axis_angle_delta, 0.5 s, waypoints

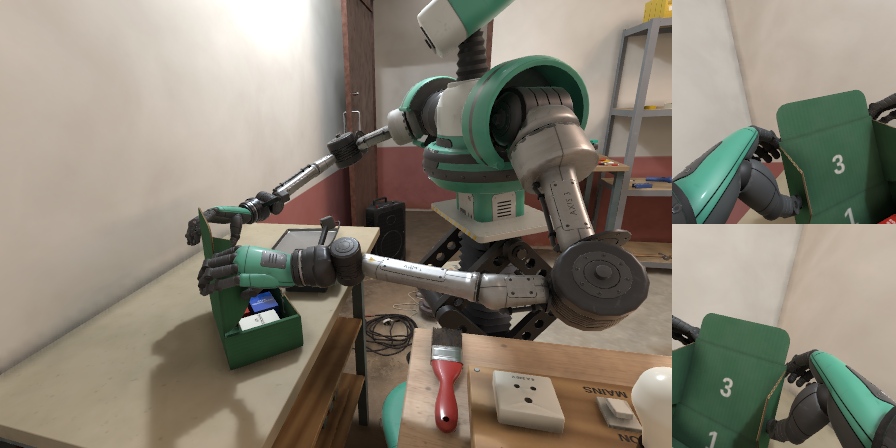R 639 16 170, 33 71 -63, 68 29 67, 60, tips 13 8 124, 21 84 125, 4 84 125, -13 85 122, -26 83 111. L 569 216 169, 69 -36 -63, -72 -22 -66, 61, tips 13 -9 124, 21 -85 125, 4 -84 125, -12 -84 121, -28 -87 109. Base. Camera 425 812 456, -9 -95 -31, -99 11 -6

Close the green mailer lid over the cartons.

right position: -0.2 0.2 -0.1; rotation: 0.17 0.18 0.97 3.0; gripper: 6.0; thumb: 0.4 0.1 0.0; index: 0.0 0.0 0.0; middle: 0.0 -0.1 0.0; ring: 0.0 0.0 0.0; little: -0.1 0.4 -0.1
left position: 0.0 -0.3 0.0; rotation: -0.32 -0.14 -0.94 2.1; gripper: 5.7; thumb: 0.4 -0.4 0.0; index: 0.1 0.0 0.0; middle: 0.1 0.0 0.0; ring: 0.0 0.0 0.0; little: 0.0 -0.1 0.0
base: 0.0 0.0 0.0
